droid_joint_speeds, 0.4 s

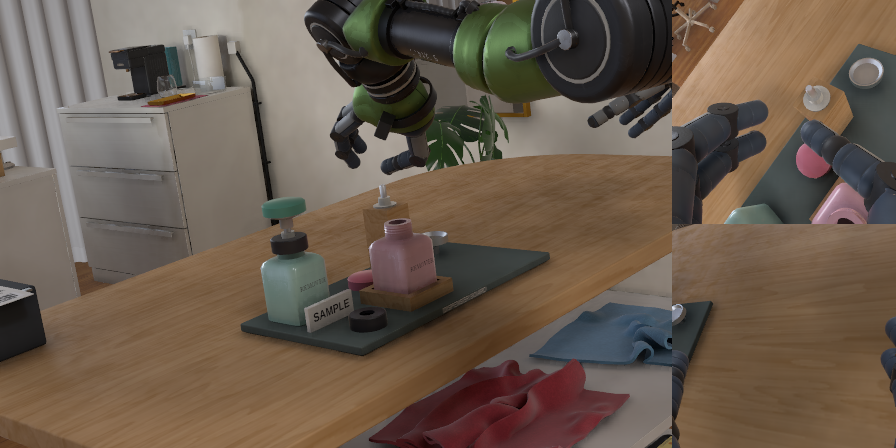R joints 35 5 77 72 -102 21, 546 -294 132, 72 42 -55, 35 -91 -24, 126, tips 0 -75 146, 12 74 147, -12 74 147. L joints -3 -1 101 35 -87 24, 577 106 167, 74 -24 -63, -62 -62 -49, 22, tips 0 20 145, 12 -19 146, -12 -19 146. Torso joints 815. Base. Camera -446 903 407, 79 -56 -23, -60 -79 -14

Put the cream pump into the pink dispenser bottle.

[0.00, 0.00, 0.00, 0.00, 0.00, 0.00, 0.00, 0.000, 0.000, 0.000, 0.000, 0.000, 0.000, 0.000, 0.000, 0.000, -0.23, 0.25, -0.46, -0.04, 0.30, 0.07, 0.82, 0.000, 0.000, 0.000, 0.000, 0.000, 0.000, 0.000, 0.000, 0.000, 0.000, 0.000, 0.000, 0.000]
